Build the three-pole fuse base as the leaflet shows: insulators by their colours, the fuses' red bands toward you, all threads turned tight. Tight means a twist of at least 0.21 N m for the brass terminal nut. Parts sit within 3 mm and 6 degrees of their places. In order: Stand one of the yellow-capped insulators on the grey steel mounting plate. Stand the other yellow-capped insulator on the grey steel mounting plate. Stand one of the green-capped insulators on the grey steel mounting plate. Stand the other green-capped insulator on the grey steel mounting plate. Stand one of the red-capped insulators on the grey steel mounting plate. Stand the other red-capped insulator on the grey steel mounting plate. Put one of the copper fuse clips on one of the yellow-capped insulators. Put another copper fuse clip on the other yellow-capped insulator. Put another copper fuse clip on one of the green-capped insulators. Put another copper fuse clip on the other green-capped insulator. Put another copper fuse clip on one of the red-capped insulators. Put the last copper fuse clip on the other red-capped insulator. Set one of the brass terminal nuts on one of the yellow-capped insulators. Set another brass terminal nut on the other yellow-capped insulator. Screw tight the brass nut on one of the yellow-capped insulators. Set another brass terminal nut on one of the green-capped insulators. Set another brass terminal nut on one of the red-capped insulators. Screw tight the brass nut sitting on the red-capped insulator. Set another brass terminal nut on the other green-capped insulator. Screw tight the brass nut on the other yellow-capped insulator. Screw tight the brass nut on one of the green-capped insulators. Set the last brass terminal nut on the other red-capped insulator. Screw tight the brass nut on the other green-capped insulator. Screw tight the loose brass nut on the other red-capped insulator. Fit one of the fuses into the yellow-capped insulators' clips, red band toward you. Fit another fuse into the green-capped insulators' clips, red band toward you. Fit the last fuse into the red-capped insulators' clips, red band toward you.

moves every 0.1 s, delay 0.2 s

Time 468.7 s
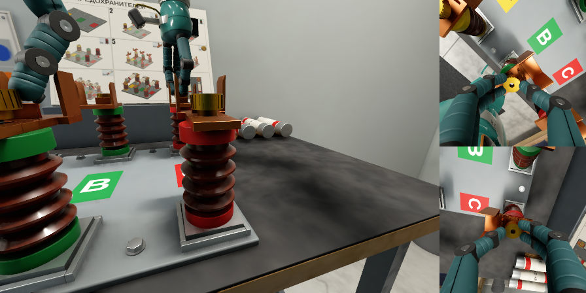C517 R480497348500600500453500588020t500481645i512516646m488519647e551448329 L464496279500600501555499584019t500519645i512483646m488482646e398428245

R499500500501560501500m500493498 L500499500500555500500t500495499i500502499m500504499e498510504
R499500501500560501500t500509497i500493498 L501499500500533500500t500498500i500501500m500501500
R499500501500559501500 L500498500500505500500t500501500i500499500m500499500
R499500500500559500500i500494498e499494499 L500497500500475500500t500502500i500498500m500498500
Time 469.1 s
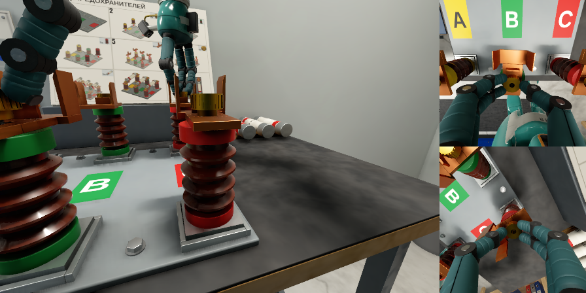C517 R480497348500600500535500594017t500482645i512515646m488517646e551446329 L465496279500600500598500518019t500519645i512483646m488482646e397434247

R500500500500555500500t500506498i500495499m500495499 L499496500500452500500t500503500i500497500m500497500
R500500500500533500500t500502499i500498499m500498499 L499497500500443500500t500503500i500497500
R500501500500506500500t500497501i500501500m500502500 L500499500500441500500i500497500e504486494
R500500499500475500500t500494501i500503500m500504500 L500500501500441501500
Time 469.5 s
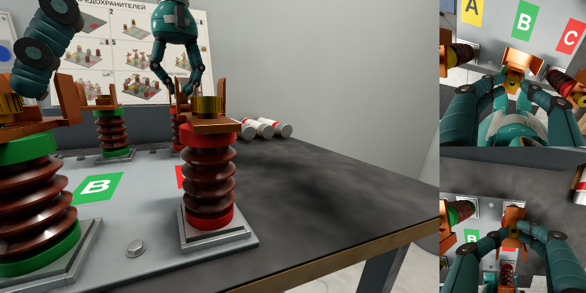C517 R479497348500600500592500539012t500486644i512514646m488516646e551445328 L464495279500600500580500560024t500522646i512481646m488480647e397432246

R501498499500452500500t500494501i500505500m500505500e502501500 L499500501500441501500i500498500m500499500
R501498500500442499500t500495500 L499500500500441500500
R500499500500440499500t500497500i500505500 L499500499500441500500e506484493
R500500500499441499500t500498501i500504501 L500500499500441500500
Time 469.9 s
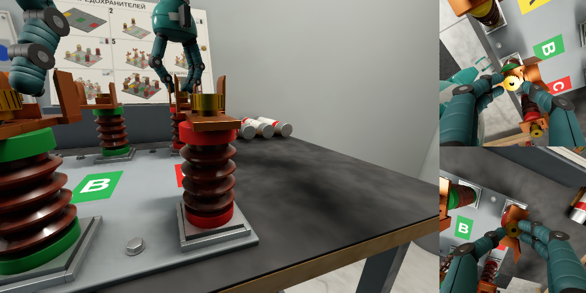C517 R480496348500600500566500575022t500480645i512518646m488520646e551445329 L464495279500600500504500600028t500523646i512478646m488478647e399426244

R501500500499441500500t500503501i500497501m500497501 L500499500500441501500
R501503500500440500500i500497501 L499500500500441501500e508485494
R501505500500445499500t500505500i500495500m500496500 L500501499500441500500t500495500i500504500m500505500
R500503500500468499500t500501500i500496500m500495500 L500503499500441500500i500505500m500506500
